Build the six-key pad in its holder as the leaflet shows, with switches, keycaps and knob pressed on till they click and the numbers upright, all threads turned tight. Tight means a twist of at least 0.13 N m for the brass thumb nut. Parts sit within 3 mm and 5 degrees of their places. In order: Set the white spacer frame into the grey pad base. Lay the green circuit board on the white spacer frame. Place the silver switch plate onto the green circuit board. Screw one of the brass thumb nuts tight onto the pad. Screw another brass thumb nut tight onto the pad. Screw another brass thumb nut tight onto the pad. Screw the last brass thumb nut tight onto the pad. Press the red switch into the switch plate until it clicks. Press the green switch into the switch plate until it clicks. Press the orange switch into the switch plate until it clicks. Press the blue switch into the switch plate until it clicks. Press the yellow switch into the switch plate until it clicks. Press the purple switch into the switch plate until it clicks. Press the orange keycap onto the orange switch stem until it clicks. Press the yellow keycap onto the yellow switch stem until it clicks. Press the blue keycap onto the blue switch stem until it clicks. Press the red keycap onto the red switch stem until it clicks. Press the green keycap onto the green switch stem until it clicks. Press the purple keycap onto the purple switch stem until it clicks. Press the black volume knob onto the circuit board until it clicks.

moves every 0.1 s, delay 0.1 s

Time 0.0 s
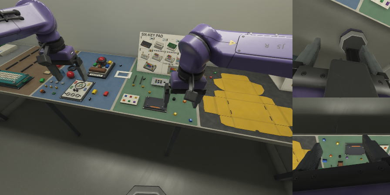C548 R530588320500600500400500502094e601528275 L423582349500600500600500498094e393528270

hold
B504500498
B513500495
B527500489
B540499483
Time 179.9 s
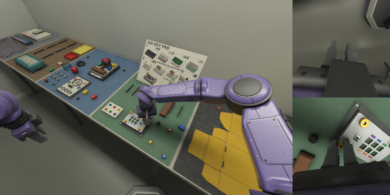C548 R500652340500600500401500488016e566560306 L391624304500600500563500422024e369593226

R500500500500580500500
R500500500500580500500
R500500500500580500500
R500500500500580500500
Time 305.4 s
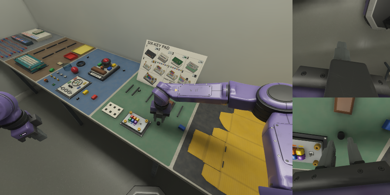C548 R517647339500600500599500487030e587564302 L391624303500600500563500422000e368588225

R501511502500452500500
R501513502500452500500
R501515501500462500500
R501516500500474500500
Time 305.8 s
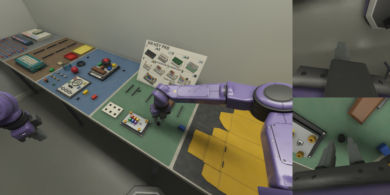C548 R517650339500600500593500537030e585564302 L391624303500600500563500422000e368588225

R500517500500486501500
R500517500500493500494
R500513500
hold
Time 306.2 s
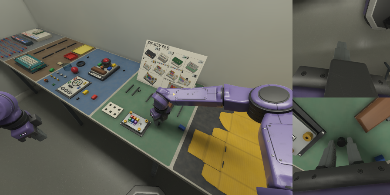C548 R517656339500600500588500548024e584567303 L391624303500600500563500422000e368588225

hold
R500500500500501500490
hold
hold
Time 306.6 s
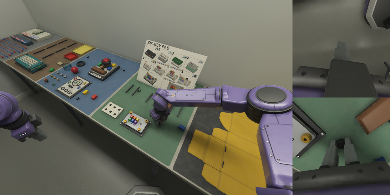C548 R517656339500600500588500548019e584567303 L391624303500600500563500422000e368588225

hold
R500491500500500500493
R499481500500500500504
R493468499500499501500
R484460497500496500500
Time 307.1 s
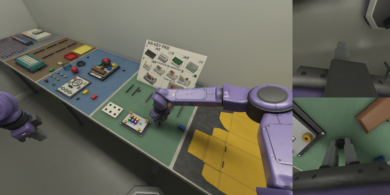C548 R517653339500600500588500548019e585565303 L391624303500600500563500422000e368588225

R466463495500482500500
R449471493500468500500
R442485492500459500500
R443496492500460500500
